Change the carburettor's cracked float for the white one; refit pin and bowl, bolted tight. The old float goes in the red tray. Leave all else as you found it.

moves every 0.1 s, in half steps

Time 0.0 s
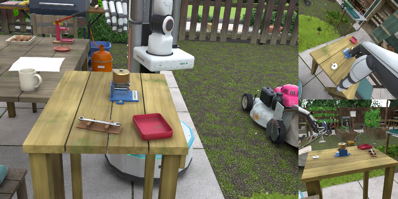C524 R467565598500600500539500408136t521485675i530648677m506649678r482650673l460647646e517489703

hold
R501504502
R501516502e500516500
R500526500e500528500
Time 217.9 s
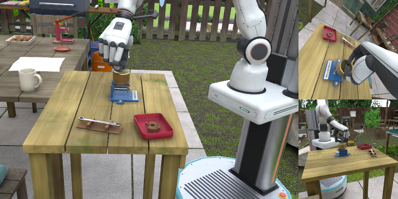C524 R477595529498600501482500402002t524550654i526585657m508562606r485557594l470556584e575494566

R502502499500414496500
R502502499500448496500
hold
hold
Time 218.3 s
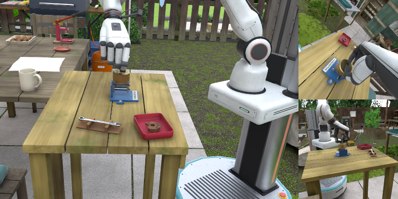C524 R477595528499600500523500403002t524550654i526585657m508562606r485557594l470556584e563501565

hold
Rt500503500i500497500
Rt500505500i500495500
Ri500495500
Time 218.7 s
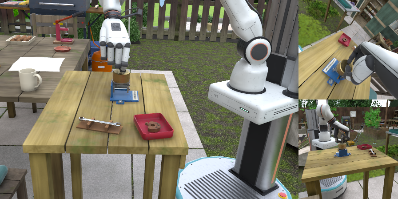C524 R477595528500600500523500403000t524552654i526583657m508562606r485557594l470556584e563502565

Rt500499500i500495499
Ri501494500
hold
Ri500499500
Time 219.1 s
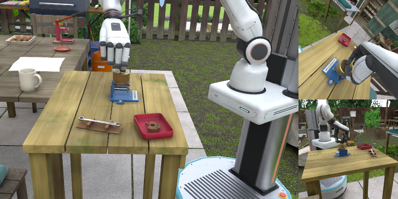C524 R477595528500600500523500403000t524551654i526578658m508562605r485557594l470556584e563502565

Rt501503499i500499498m500500499r500500499
Rt501504498i500497497m500500496r500500496l500500497
Rt501504499l501500496
R501498502500510500500m500500495r500500496
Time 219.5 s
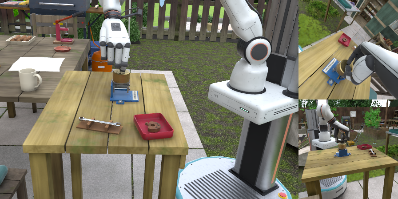C524 R477595528500600500522500402000t524552654i526578656m509562602r486557590l470556581e563502564

R502498504500546500500t501504499i501496498m500500495r500500496l501501496
R502498504501580502500t500503500i500497499r500501496
R503498505501592502500t500503499m500500496r500501496l500501497
R503498505499590503500i501496498m500500496r500501496l500501497
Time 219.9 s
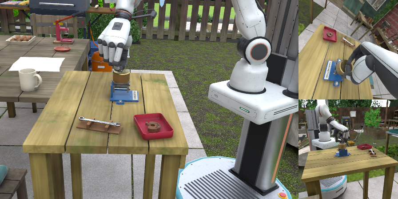C524 R477595529501600501466501406000t524553654i526578657m509562596r486558585l470557577e576494566

R504500503499580503500t501504498i501495497m500500496r500501496l500501497
R504498503499568503500t500505498i501494497m500500496r500501496l500501497
R504498503501556502500t501505498m500501496r500501497l500501497
R504500503502550504500r500502498l500501498
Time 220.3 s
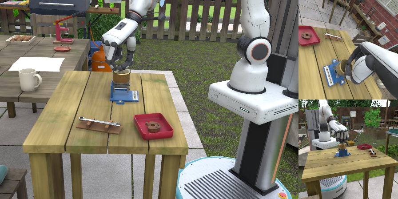C524 R477595529501600500425501434000t524553654i526578657m509563591r486559581l469559573e590489565

R505500502502548504500m500501498r499502498
R505500502503542501500
R504500500503536501500
R504500500501534502500
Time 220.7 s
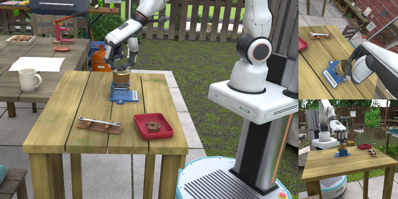C524 R477595530500600500408500460000t524553654i526578657m509563590r485560580l469559573e596487564

R503500501500534500500
R503500501502532499500
R504500500503534501500
R504500500501534502500
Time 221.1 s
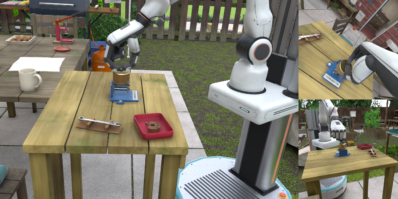C524 R477595530500600500402500482000t524553654i526578657m509563590r485560580l469559573e599486563

R504500500500536500500
R504500500502538499500
R503500501503538501500
R503500501503536501500
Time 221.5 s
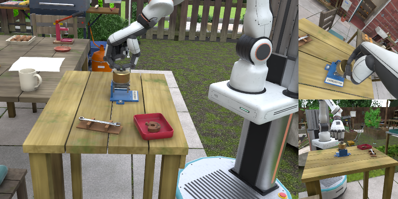C524 R477595530500600499401500513000t524553654i526578657m509563590r485560580l469559573e599486562

R504500500502538499500
R504500500502552499500
R504500500502574499500
R504500498502590499500
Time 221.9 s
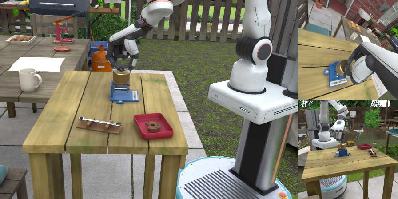C524 R478595530500600499417501556000t524553654i526578657m509563590r485560580l469559573e595488558

R504500498502596499500
R504500498502596499500
R503500496502598499500
R503500496501598497500
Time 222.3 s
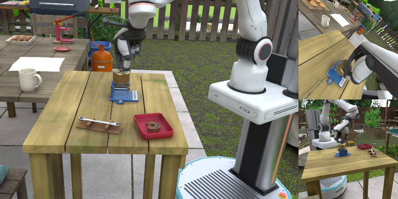C524 R478595529499600500476500597000t524553655i526578657m509563590r485560580l469559573e579495547

R503502496501600497500
R503502496501602497500
R501502497501606497500
R501502497498606496500
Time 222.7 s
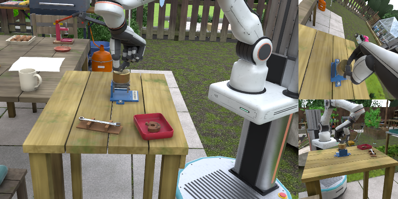C524 R478595529499600501552499585000t524553655i526578657m509563590r485560580l469559573e560509540

R501502497496582497500
R502502499497538499500t500505497m500501499r500501499
hold
R502502499499500498500
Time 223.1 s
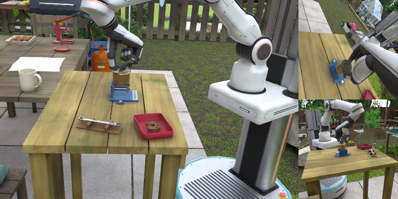C524 R478595529500600500573500569000t524553654i526578657m509564589r486561579l469559572e552516541

hold
hold
R501498502500500500500
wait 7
Rt500504498i501496498
Rt500501499i500499499
Rt500499500i500501500
Rt500498500i500502500
Rt500497500i500503500
Rt500496500i499505500m500498505r500499502l500499502
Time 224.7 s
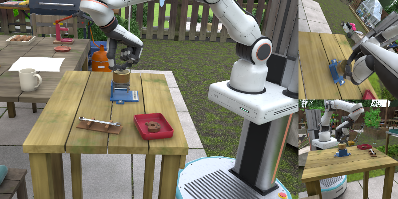C524 R478595529500600501573500569000t524551654i526580657m509564589r486561579l469559572e552516541

Rt500498500m500499508r501497509l500499505
Ri499503500m500499508r501499507l500498504
R503498501500490500500i500501500m500496507r500499504l502498507
R504500503500452500500m500497506r499500503l501498506
